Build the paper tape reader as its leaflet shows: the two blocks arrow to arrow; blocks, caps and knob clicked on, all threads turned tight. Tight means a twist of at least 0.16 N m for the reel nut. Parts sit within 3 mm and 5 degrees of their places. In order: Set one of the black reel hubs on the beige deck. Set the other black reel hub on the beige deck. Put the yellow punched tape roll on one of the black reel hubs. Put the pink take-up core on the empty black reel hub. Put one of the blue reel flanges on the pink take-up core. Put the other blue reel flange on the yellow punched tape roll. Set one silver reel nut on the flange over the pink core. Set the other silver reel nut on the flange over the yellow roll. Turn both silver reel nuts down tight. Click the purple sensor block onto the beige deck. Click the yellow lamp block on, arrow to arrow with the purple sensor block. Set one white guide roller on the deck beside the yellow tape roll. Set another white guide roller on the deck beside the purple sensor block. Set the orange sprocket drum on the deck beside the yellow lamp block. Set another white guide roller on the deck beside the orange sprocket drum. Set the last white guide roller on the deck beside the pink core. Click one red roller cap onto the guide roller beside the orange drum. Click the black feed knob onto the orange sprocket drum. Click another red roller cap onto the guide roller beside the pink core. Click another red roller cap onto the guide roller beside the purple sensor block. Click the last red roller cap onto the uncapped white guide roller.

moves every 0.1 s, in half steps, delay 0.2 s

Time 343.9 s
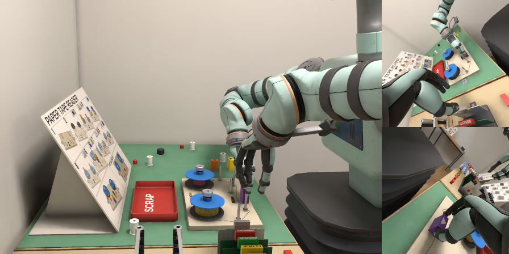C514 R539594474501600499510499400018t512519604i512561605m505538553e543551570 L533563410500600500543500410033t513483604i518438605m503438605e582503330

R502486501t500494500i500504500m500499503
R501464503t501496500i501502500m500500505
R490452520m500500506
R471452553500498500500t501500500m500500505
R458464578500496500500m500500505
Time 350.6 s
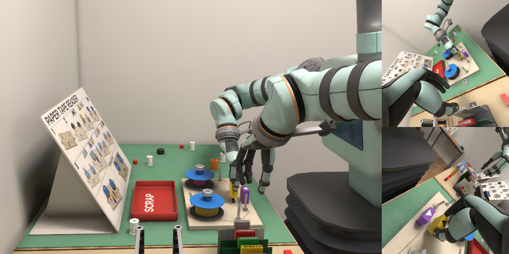C514 R532591474500600500510500400015t512520604i512557605m506538552e540550568 L533563410500600500543500410033t513483604i518438605m503438605e582503330

R501510498
R501508498
R502504501
hold
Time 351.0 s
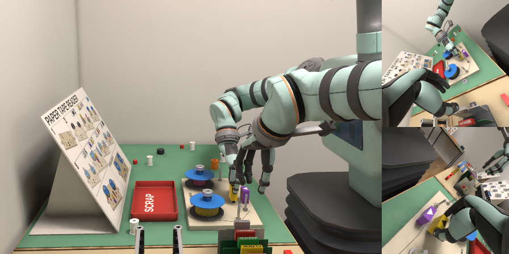C514 R532593473500600500510500400015t512520604i512557605m506538552e541552568 L533563410500600500543500410033t513483604i518438605m503438605e582503330

hold
Rt500514496i502486496m500500501
R502498501t502527491i505475490m500499502
R502506501t504538482i507464481
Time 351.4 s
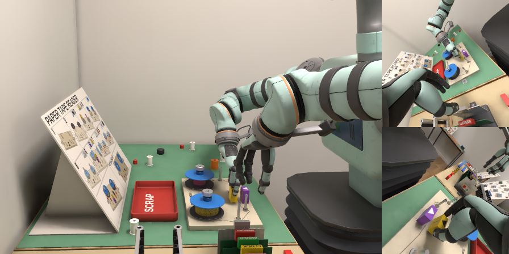C514 R532594473500600500510500400015t512520604i512557605m506538552e541552568 L533563410500600500543500410033t513483604i518438605m503438605e582503330

R502516501m500499500
R502518501t505538481i508463480m500501499
R502524501t505538481
R500524500
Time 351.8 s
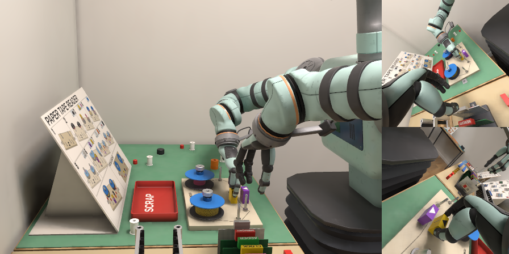C514 R532595473500600500510500400013t512521604i512557605m506537554e541553568 L533563410500600500543500410033t513483604i518438605m503438605e582503330

hold
R500512500
R500504500
R500498500
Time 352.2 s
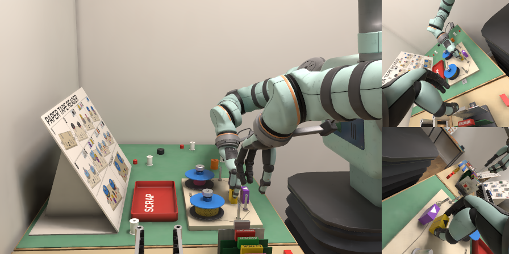C514 R532595473500600500510500400014t512521604i512556605m506538553e542554567 L533563411500600500543500410033t513483604i518438605m503438605e582503330

R502492501
R502492501
hold
R502492501
